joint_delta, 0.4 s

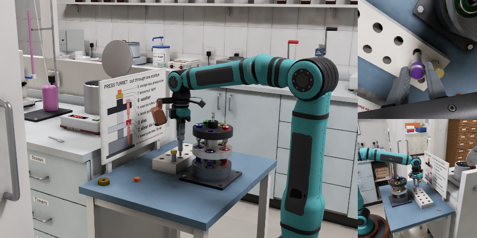R joints 1 -6 109 0 77 -61, 592 -11 933, 0 0 -100, -86 50 0, 25. Camera -548 1196 1442, 67 -70 -26, -72 -69 1

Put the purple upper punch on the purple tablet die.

R501500494500507499475
